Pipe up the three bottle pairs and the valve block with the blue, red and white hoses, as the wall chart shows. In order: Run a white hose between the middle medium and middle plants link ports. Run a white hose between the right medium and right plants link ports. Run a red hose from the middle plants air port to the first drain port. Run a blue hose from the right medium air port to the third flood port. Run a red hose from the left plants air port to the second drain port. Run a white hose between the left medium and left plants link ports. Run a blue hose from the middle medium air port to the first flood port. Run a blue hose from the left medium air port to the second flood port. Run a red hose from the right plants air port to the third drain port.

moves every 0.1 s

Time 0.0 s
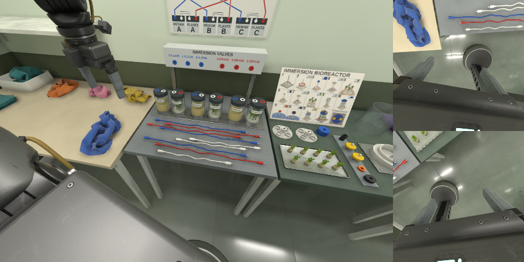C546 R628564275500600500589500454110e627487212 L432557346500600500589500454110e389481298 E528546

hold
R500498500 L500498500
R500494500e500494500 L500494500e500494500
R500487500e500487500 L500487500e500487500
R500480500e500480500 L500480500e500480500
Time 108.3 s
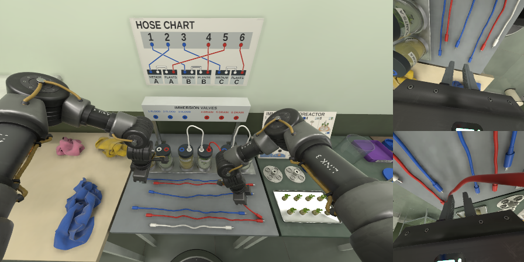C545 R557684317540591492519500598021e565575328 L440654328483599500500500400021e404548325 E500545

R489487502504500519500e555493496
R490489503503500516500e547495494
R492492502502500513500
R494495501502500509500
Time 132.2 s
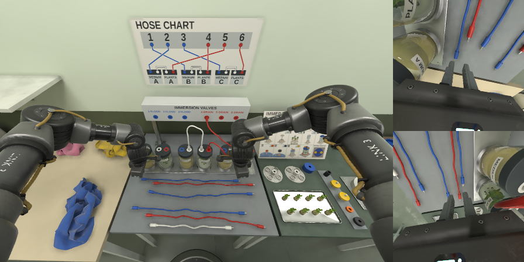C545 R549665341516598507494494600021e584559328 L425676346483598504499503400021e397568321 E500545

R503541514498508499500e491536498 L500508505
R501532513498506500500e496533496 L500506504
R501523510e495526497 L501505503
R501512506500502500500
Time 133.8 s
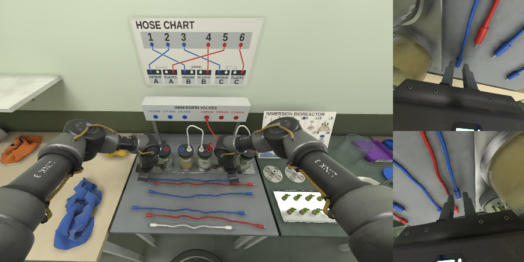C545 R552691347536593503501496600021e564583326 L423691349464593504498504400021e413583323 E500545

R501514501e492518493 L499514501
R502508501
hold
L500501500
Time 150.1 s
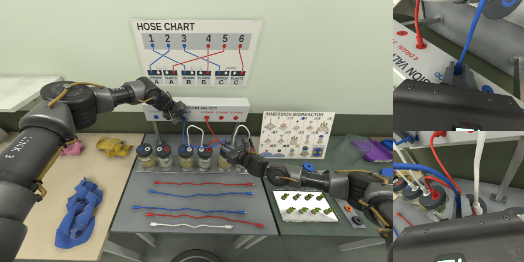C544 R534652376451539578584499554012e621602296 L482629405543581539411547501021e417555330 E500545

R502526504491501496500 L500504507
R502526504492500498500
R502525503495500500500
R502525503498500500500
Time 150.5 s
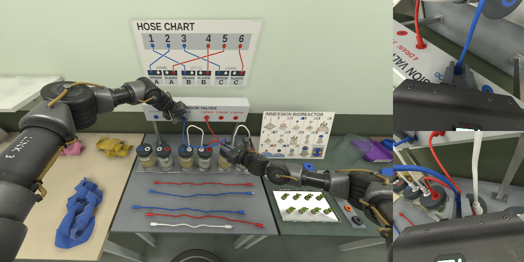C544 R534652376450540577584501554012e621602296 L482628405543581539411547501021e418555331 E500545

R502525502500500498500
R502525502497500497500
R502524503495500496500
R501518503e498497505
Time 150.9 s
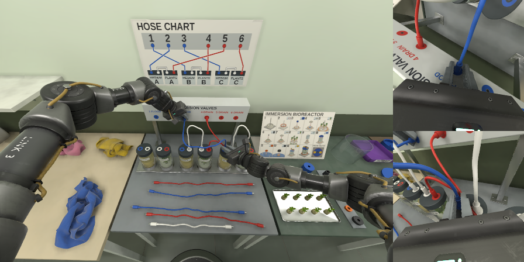C544 R534652376450537578584500554012e621603295 L482628405543581539412547501021e417555330 E500545

R501511503496500497500e500496504 L500504507
R501510503497500498500e500498503
R502509503e499500501 L501504507
Re499500501
hold
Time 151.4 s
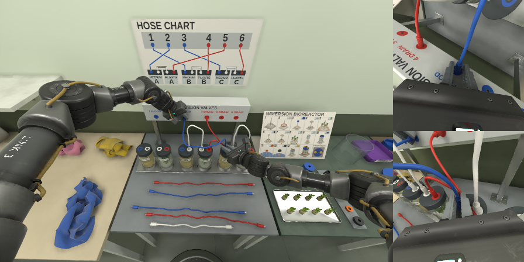C545 R534652376450539578584500554012e621602295 L482628404543581538412547501021e417554330 E500545

hold
R502504503500500500500
R502499503501500500500
R502498503
hold
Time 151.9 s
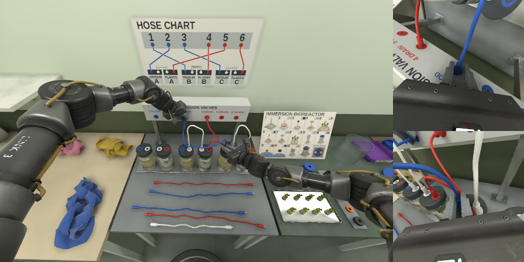C545 R534652375450538578584500554012e622602294 L482628404543582538412547501021e417554329 E500545

hold
R502498503501501501510
R502498503501501501509
hold
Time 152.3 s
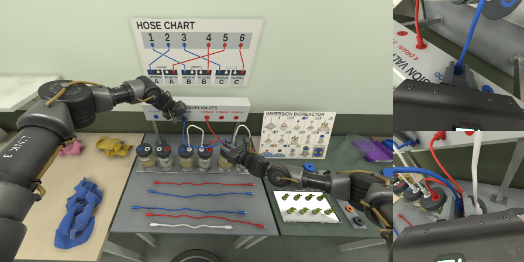C545 R534650375450537578585500553022e622602294 L482628404543582538412547501021e417554329 E500545

hold
R502503500499500499500 L500503506
R507499492 L496494501
R513495482499499499500 L491483496
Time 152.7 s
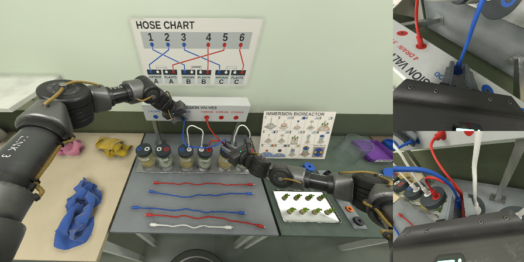C545 R535650373451538578585500553021e622601292 L481627403543582538411546500021e416553328 E500545

R517492473498498498500 L485472489
R517489467498497496500e525482484 L483465482
R517489463497496494500e525478485 L482462477
R517491463496495493500 L484463476
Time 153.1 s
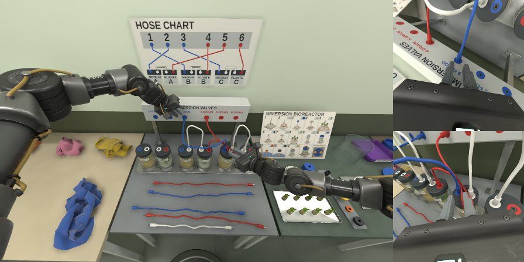C545 R542646361450543575582497557021e632595286 L475614397543581539411546500021e405545326 E500545

R520495463494493490500 L484464473499498500500
R521497463492492488500 L485466469498496501500
R519499465491490486500 L485472462497493501500
R516500469491489485500 L485480458496490502500e478480486
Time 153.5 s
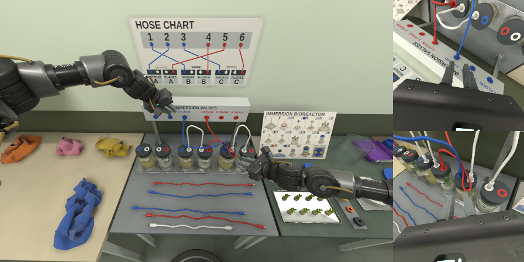C545 R549645346450558564574490566021e641585280 L469602383539583540411546493021e394536319 E500545

R514502476491489484500 L485489455494487502500e482481487
R512504481490489483500 L486495456494485503500
R511506485490489483500 L487501456493483503500
R510506488490489483500 L487504456492482503500
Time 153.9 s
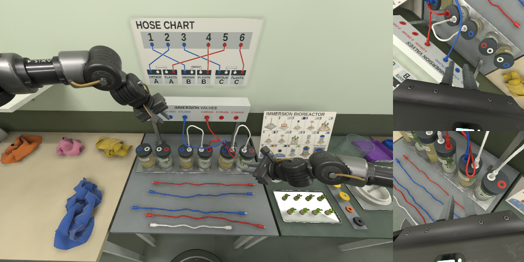C545 R554647339457575550561484578021e643575283 L464600366528587541413542472021e389530315 E500545

R510506490490489483500 L487509456492481503500
R509507492490489483500e484482530 L487513458492481504500
R509508493490490484500e483482530 L486519462492480504500
R509509495490490484500 L487524467491480504500e514496506
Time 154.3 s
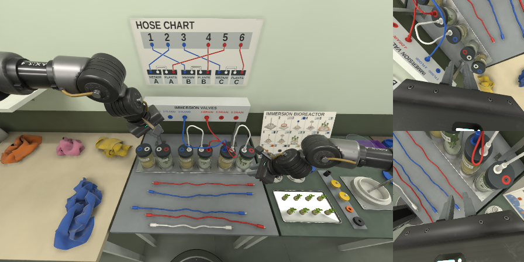C545 R558649336468588535546482587021e638569292 L458605351515592537422534447021e390527315 E500545

R508509497490490484500 L487531472491480503500e518496507
R508510498491490485500 L487536477492480503500e520497508
R508510500492491486500 L487541482492480504500e519510512
R509511500492492486500 L487545486492480504500e518523514
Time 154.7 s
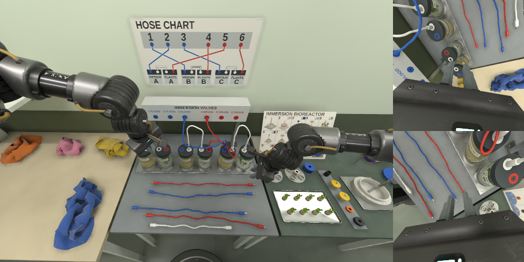C545 R561653335482596521531485594021e630565302 L454620343502596529438524425021e397527319 E500545

R509511502493492487500 L488550491492480504500e517532515
R508513503493492488500 L487555495492480503500e515537513
R508515505493492488500 L488559499493480503500e515543512
R507517505493493488500 L489560500493481503500e512544509
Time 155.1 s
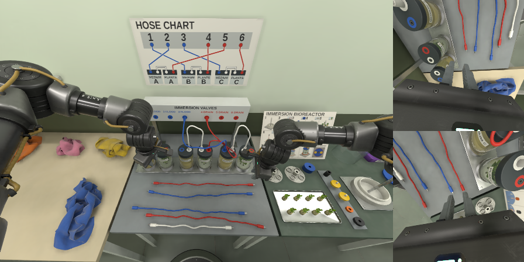C545 R565658336497599511519490598021e621564310 L449641341491598519460513409021e402541324 E500545

R507520506493493489500 L490560502493482503500e514545508
R507522506494493490500 L491559503494483503500e513544505
R506525507495493491500 L493557505495485502500e514544503
R506530507495494491500 L493556505495487502500e512547500
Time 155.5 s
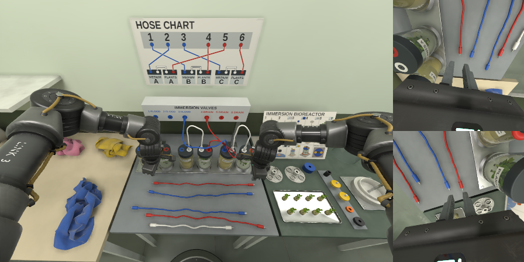C545 R567667339509600503509496600021e611568317 L446664342485599507480504402021e408558326 E500545

R504530509496496492500 L496548507496489502500
R502531509497496494500 L496544507497491502500
R501527507498497496500 L498534506498494501500
R501521505499498497500 L499524505
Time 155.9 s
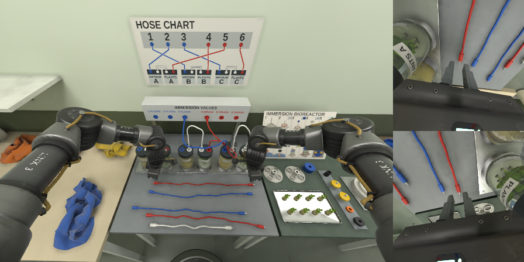C545 R568678342517599499504500600021e602574320 L444679345482598501491499400021e413572325 E500545

R500511502 L501512503500499500500
R500504501
R500500500 L501500500
L500500499
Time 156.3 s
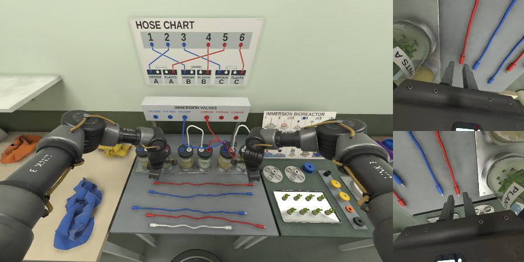C545 R568680343518598499504500600021e599577320 L445682345482598501492499400021e414575325 E500545

L500500500
hold
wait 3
R500498498
R500497497 L500499499
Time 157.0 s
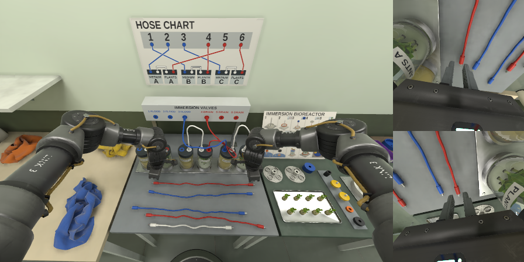C545 R568680342518598500504500600021e600577320 L444682345482598501492500400021e414575325 E500545

R499497497
hold
hold
hold
R503507499500500495500 L498505498500498504500
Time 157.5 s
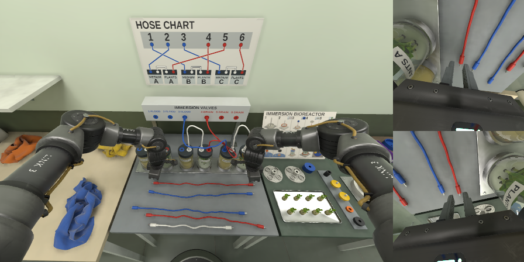C545 R568679342518598500504500600021e600576320 L444681345482598501492500400021e414575325 E500545

R504514499499499490500 L495511496501497509500
R505522498499498487500 L494518494501496513500
R505524499499499487500 L494521494501496513500
R506526498500499489500 L496523495501497510500
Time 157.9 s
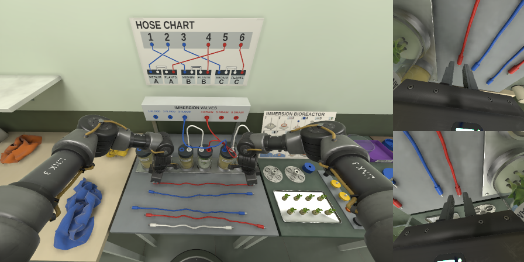C545 R570686341532595499502501600021e590582322 L443687343469595501496500400021e424580325 E500545

R504524499500499492500 L496522496501498507500
R503519499 L497517498501499504500
R501513500 L498512499
L499506500500500501500
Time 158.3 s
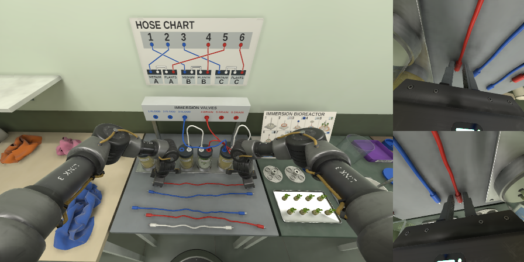C545 R571694341538592499501501600021e583588322 L441694342462593501498500400021e429587323 E500545

hold
L501501500
R500501500500500500500
R500501500500500500479 L501501500500500500479
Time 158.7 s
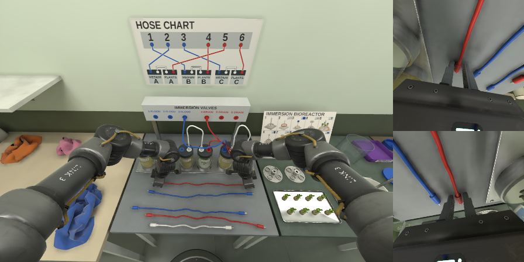C545 R571694341538592499501500600021e583588322 L441694343462592501498500400021e430587323 E500545

hold
hold
hold
hold
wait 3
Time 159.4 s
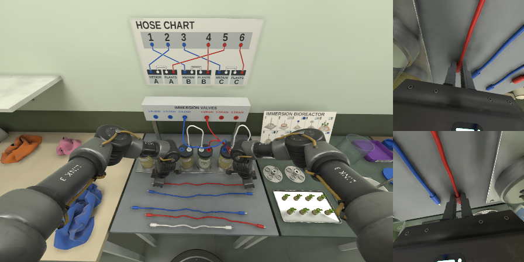C545 R571694341538592499501500600012e583588322 L441694343461592501498500400012e431587323 E500545

R497490499500499500500 L503490500501500498500
R493477499501498500500 L506479500501499497500
R489466499502495501500e506472509 L508469499502497495500e483475507
R487463496502493502500e503465511 L508468495503496493500e479473507
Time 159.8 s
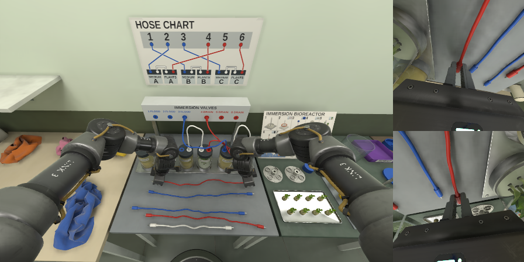C545 R568686340538593503497498600012e584584323 L443686342466594502501502400012e427582324 E500545

R484461495502490503500e503463510 L509466493505495490500
R482460494502488503500e501462509 L508467492506494488500
R481459494503485503500e500460508 L509468492507492486500
R481459493504484504500e501461506 L508469492507491485500
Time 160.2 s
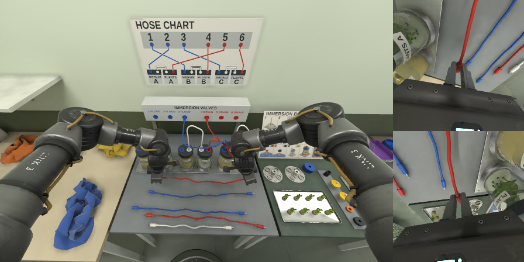C545 R562670338533594512480494598012e585569327 L447674339481598508510510401012e414572325 E500545

R480458495504483504500 L508470493508491484500
R481458497504483504500 L507472494508491483500
R482458500504482504500 L506474496508491483500
R483459502504482505500e501457500 L505477497508491483500
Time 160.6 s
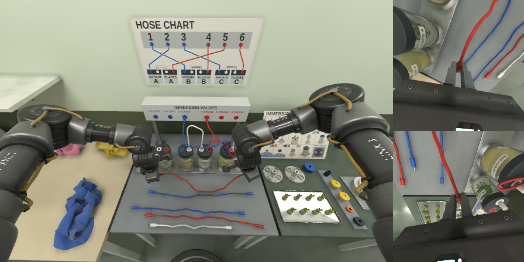C545 R555654338523594524459487590012e587556328 L450663337500598518525517405012e398567322 E500545

R485459504504482505500e505455497 L505478499509491482500
R485459505505482505500e507460495 L504479500509491482500
R485460506505482504500 L502480501509491483500
R484459509505482504500 L502480502509491483500
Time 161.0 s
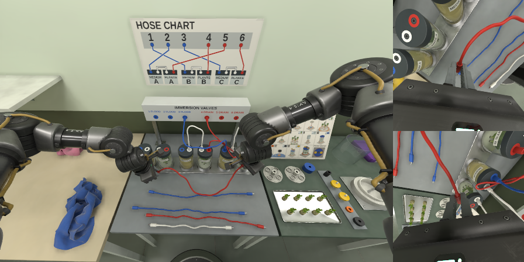C545 R549639340510593534439479576012e589540326 L451656337519593530540521411012e382567313 E500545

R485460510504482505500 L502482502508491483500
R486460510504482505500 L501483502508491482500
R487460511504482505500 L501483504509491483500
R487460513505482504500 L500484504509491483500
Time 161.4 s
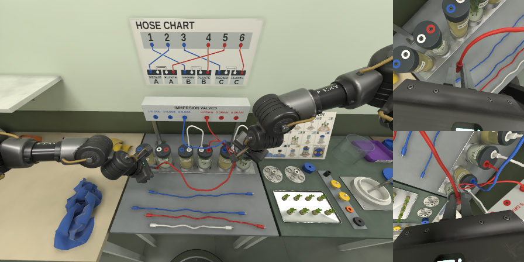C545 R543623344495592540424471558012e598531321 L451649339535583544556520419012e368571301 E500545

R488461515505482504500 L500483506509491483500
R488463517505482505500 L500483508509491483500
R490465522504482505500 L500484511509491483500
R492468525504483505500 L501485513509491483500
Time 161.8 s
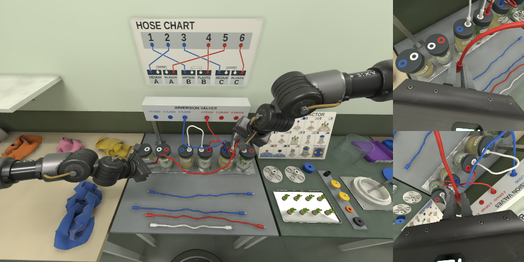C545 R539609351480588543415463537012e608526315 L451643342545568557569515429012e359577289 E500545

R495472532504483505500 L501485518509491482500
R498476539505482505500 L501486524509491483500
R504486548505484504500 L500489530508492484500e501515493
R508497554504486503500 L501492535507493487500e505513501
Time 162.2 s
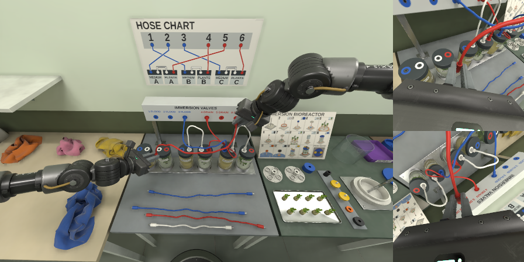C545 R539601367466584541411457516012e616529311 L451638352551551570579506438012e357583283 E500545

R508510556503488503500 L502495539506494489500e510513507
R505519554503489503500 L504496541506494490500e513513511
R497531542503492502500 L505499537504495492500
R488540528502495501500 L508500531503497495500
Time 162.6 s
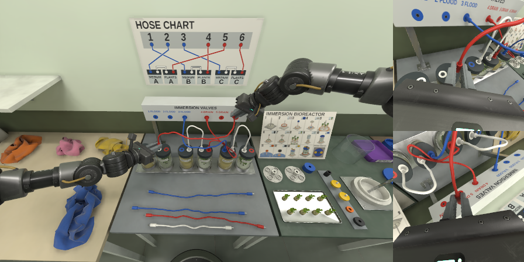C545 R539609385458582539412453502012e613537315 L453637366551540576583500444012e361588286 E500545

R481544514 L509503523
R478542506501499500500 L509506516
R481535506 L507512511
R485528508 L506516508
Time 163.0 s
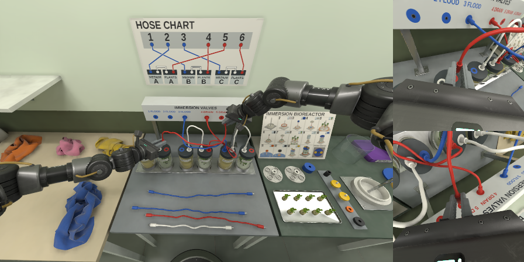C545 R532624389457581539412453501012e606547320 L456640373551539577583500444012e366591290 E500545

R491516511 L503517505
R495508509e489502505 L502514502
R499502506 L501508500
hold
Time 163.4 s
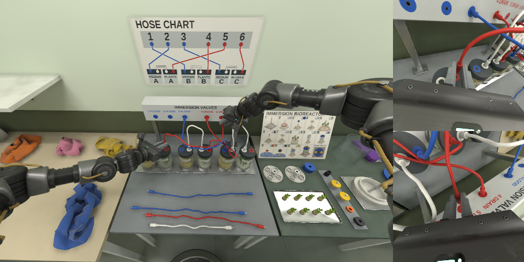C545 R530627392457582539412453501012e601549323 L457644373551539577583500444012e369594291 E500545

R500499500
hold
R501500500
L500500500500500499500
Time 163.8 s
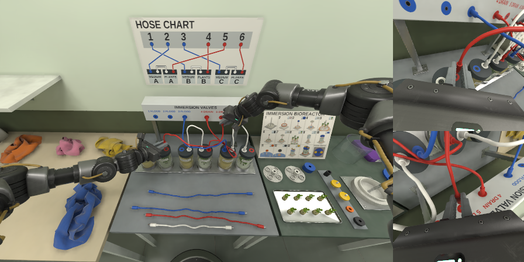C545 R530627392457581539412453501012e601549323 L457644373551539577583500444012e369594291 E500545

hold
hold
hold
R500500505 L500504500
R500501510 L500509500
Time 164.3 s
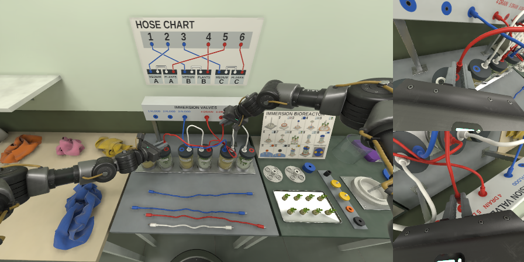C545 R530627393457581539412453501012e601549323 L457644374552538577583499444012e369594291 E500545

R500501513 L501512500
R500500511 L500511500
R500500509 L500508500
R500500507 L499507499e503501501
